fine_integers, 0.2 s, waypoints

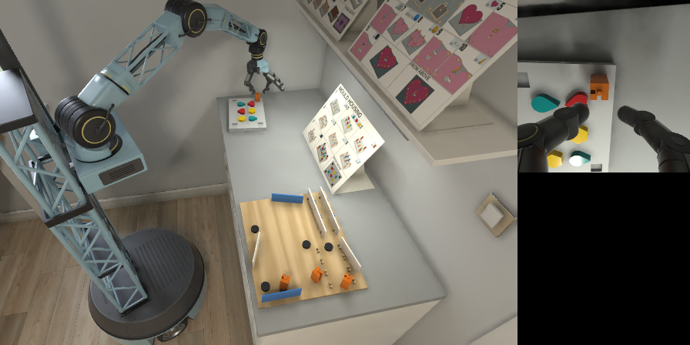R 905 234 101, 2 -7 -100, 85 -53 6, 35, tips 0 -31 175, 30 124 157, 0 28 178, -30 124 157. Camera 50 -967 966, 41 57 -71, 82 -57 1
90488,23434,10098,26837,14905,-185,3532,0,-3066,17545,3034,12432,15688,0,2796,17780,-3034,12401,15713

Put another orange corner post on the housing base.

88597,18124,10845,27058,14511,-216,3530,0,-3131,17543,3034,12443,15677,0,2838,17774,-3034,12400,15710
